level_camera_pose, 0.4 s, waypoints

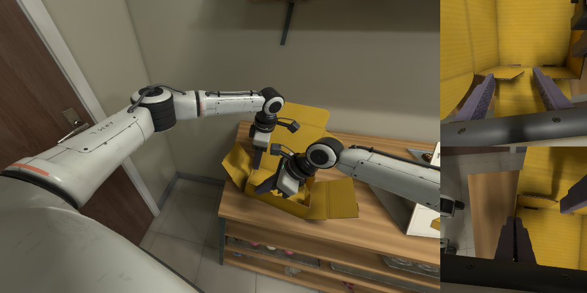R 141 465 299, -38 90 20, 47 -1 88, 3. L 153 434 424, 5 99 10, -34 11 -94, 70. Base. Head 28 41. Camera 1348, 0 65 76, 100 0 0
R535616325462590520547499588003 L538608356505599510466511406070 B500500500 E500500

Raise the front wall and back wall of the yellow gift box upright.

R535619325463591520547500588018 L533612350500600500452500412069
